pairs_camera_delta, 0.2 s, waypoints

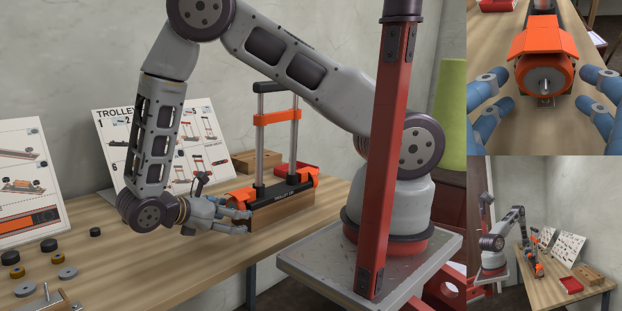R -3 143 860, 70 17 69, 66 22 -72, 71, tips 18 -43 147, 18 44 147, -18 43 147, -18 -42 147. Base. Camera 426, 0 -96 -28

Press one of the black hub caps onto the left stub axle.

position x=-10 y=+3 z=-9 rotation rx=+0.0 ry=-0.1 rz=+0.2 grip=-6 thumb thumb_x=+0 thumb_y=+4 thumb_z=+0 index index_x=+0 index_y=-4 index_z=+0 middle middle_x=+0 middle_y=-6 middle_z=+0 ring ring_x=+0 ring_y=+6 ring_z=+0 | base forward=+0 left=+0 turn_left=+0.0
